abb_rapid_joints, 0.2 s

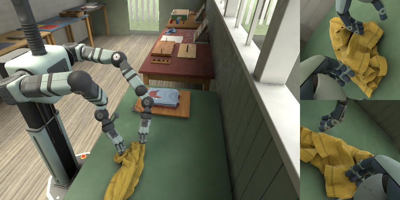R joints 104 -3 39 109 67 25 55, 451 -121 848, 0 0 -100, 84 -55 0, 44, tips 13 11 105, 18 68 105, 3 68 106, -11 68 102. L joints 91 2 42 56 6 -34 -93, 556 -34 850, 0 0 -100, -3 100 0, 44, tips 13 -11 105, 18 -68 106, 4 -68 105, -10 -68 102. Torso joints 786. Base. Camera 765 -716 1610, -19 80 -58, 98 22 -2
T_ROB_R: MoveAbsJ [103.8,-3.2,39.0,108.8,66.7,24.7,55.0], vmax, fine, tool0;
T_ROB_R: g_MoveTo 44.0;
T_ROB_R: Set_thumb [12.6,11.2,104.8];
T_ROB_R: Set_index [17.5,67.7,105.2];
T_ROB_R: Set_middle [3.3,67.8,105.6];
T_ROB_R: Set_ring [-10.8,68.2,102.3];
T_ROB_L: MoveAbsJ [90.6,2.1,42.4,56.0,6.3,-34.2,-93.3], vmax, fine, tool0;
T_ROB_L: g_MoveTo 43.8;
T_ROB_L: Set_thumb [12.6,-11.5,104.6];
T_ROB_L: Set_index [17.5,-67.8,105.8];
T_ROB_L: Set_middle [3.5,-67.9,105.3];
T_ROB_L: Set_ring [-10.1,-67.8,102.3];
Set_torso [785.8];
Set_base [0.0,0.0,0.0];

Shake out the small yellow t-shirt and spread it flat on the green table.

T_ROB_R: MoveAbsJ [99.8,-4.7,37.1,104.8,65.8,26.3,55.5], vmax, fine, tool0;
T_ROB_R: g_MoveTo 43.8;
T_ROB_R: Set_thumb [12.4,10.4,104.6];
T_ROB_R: Set_index [17.5,68.1,105.4];
T_ROB_R: Set_middle [3.2,68.5,104.9];
T_ROB_R: Set_ring [-10.8,68.4,102.3];
T_ROB_L: MoveAbsJ [86.4,0.7,41.8,52.3,5.3,-32.0,-92.8], vmax, fine, tool0;
T_ROB_L: g_MoveTo 43.7;
T_ROB_L: Set_thumb [13.0,-11.2,105.2];
T_ROB_L: Set_index [17.5,-68.0,105.8];
T_ROB_L: Set_middle [3.6,-67.2,105.5];
T_ROB_L: Set_ring [-10.0,-68.0,102.3];
